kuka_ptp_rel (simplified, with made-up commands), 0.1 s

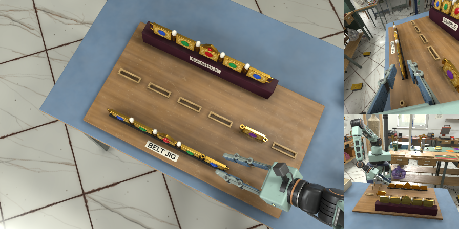R joints 33 52 14 109 67 50 28, 535 56 82, 28 78 -56, 94 -34 0, 35. Torso joints 436. Base. Camera 408 189 1039, 25 3 -97, 12 -99 0

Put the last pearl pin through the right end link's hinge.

PTP_REL {A1 0.39, A2 -1.06, A3 -1.17, A4 -0.61, A5 -1.77, A6 1.36, A7 1.73}
